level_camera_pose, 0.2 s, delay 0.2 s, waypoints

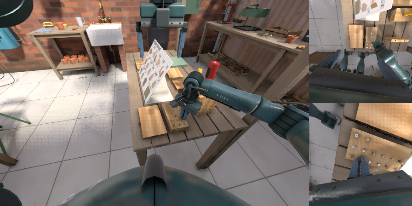R 147 442 357, 0 100 -1, -70 1 71, 6. L 20 135 373, 0 100 0, 100 0 0, 110. Base. Head 0 44. Camera 502, 0 70 72, 100 0 0
R537610339500600499430501571006 L505534343500600500600500500110 B500500500 E500500

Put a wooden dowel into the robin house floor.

R539596341500600499430500571000
